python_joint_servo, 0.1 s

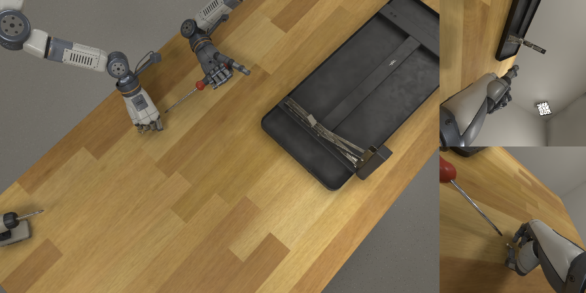R joints 77 6 -115 86 -144 49 -99, 443 97 6, 0 0 -100, 88 48 0, 8, tips 18 31 106, 18 64 108, 6 43 74, -10 40 66, -21 39 60. L joints 17 62 -83 112 116 96 100, 383 316 147, 78 8 63, -48 -58 66, 0, tips 66 -95 80, 22 -36 65, 5 -33 66, -12 -32 67, -28 -38 70. Torso joints 690. Camera 956 315 1205, -33 -2 -94, 4 100 -3
right.servo_j([1.347, 0.101, -2.011, 1.494, -2.510, 0.857, -1.725])
right.gripper.move(0.008)
right.move_thumb(0.018, 0.031, 0.106)
right.move_index(0.018, 0.064, 0.108)
right.move_middle(0.006, 0.043, 0.074)
right.move_ring(-0.010, 0.040, 0.066)
right.move_little(-0.021, 0.039, 0.060)
left.servo_j([0.304, 1.078, -1.451, 1.948, 2.025, 1.676, 1.748])
left.gripper.move(0.000)
left.move_thumb(0.066, -0.095, 0.080)
left.move_index(0.022, -0.036, 0.065)
left.move_middle(0.005, -0.033, 0.066)
left.move_ring(-0.012, -0.032, 0.067)
left.move_little(-0.028, -0.038, 0.070)
torso.move(0.690)

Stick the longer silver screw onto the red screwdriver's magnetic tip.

right.servo_j([1.326, 0.096, -2.017, 1.471, -2.528, 0.842, -1.720])
right.gripper.move(0.006)
right.move_thumb(0.018, 0.033, 0.106)
right.move_index(0.018, 0.061, 0.108)
right.move_middle(0.006, 0.044, 0.074)
right.move_little(-0.022, 0.039, 0.059)
left.servo_j([0.305, 1.078, -1.451, 1.950, 2.025, 1.676, 1.748])
left.move_thumb(0.064, -0.096, 0.080)
left.move_index(0.022, -0.039, 0.059)
left.move_middle(0.005, -0.037, 0.060)
left.move_ring(-0.011, -0.033, 0.062)
left.move_little(-0.028, -0.038, 0.069)
